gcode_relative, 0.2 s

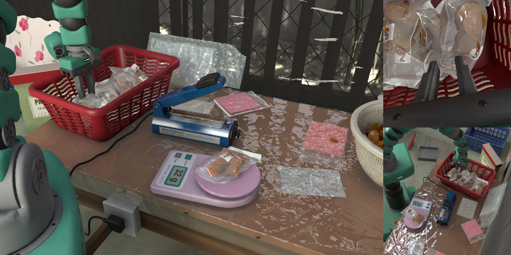R 210 503 82, -1 0 -100, -80 -60 0, 25. Camera 178 -503 584, 27 79 -54, 94 -33 -1

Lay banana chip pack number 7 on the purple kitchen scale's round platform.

G91 G1 X4.5 Y3.4 Z0.5 A-0.2 B-0.4 C0.7 S24.4
